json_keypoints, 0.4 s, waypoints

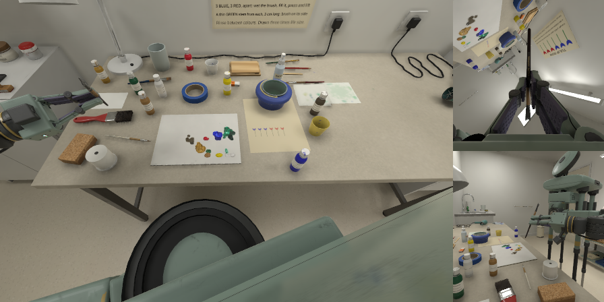R 658 166 238, 24 -97 -1, 78 18 60, 8. Base. Head -20 57. Camera 221 -24 536, 51 -19 -84, -34 -94 0
{"arm": {"points": [629.2, 282.2, 239.5, 646.9, 163.1, 229.6, 668.6, 168.2, 246.1]}, "base": [0.0, 0.0, 0.000], "head": [-0.351, 0.998]}

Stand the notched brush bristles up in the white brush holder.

{"arm": {"points": [599.8, 342.9, 204.7, 638.6, 229.0, 200.1, 656.5, 236.7, 204.5]}, "base": [-0.1, 0.1, 0.000]}
